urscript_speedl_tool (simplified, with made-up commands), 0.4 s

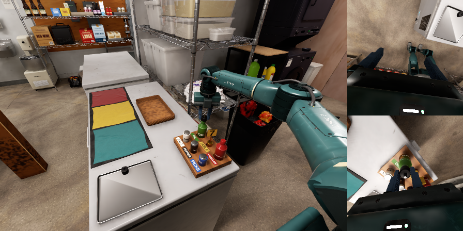R 146 418 577, 1 100 0, 100 -1 -8, 28. L -408 223 64, 0 100 1, 91 -1 41, 110. Base. Head -24 36. Camera 1408, 0 58 81, 100 0 0

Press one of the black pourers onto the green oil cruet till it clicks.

right: speedl(in_tool([0.001, 0.001, 0.022, 0.00, 0.00, 0.00]), a=5)
right: rq_move(255)
left: speedl(in_tool([0.000, 0.000, 0.000, 0.00, 0.00, 0.00]), a=5)
left: rq_move(0)
set_base([0.000, 0.000, 0.000])
set_head([0.00, 0.00])
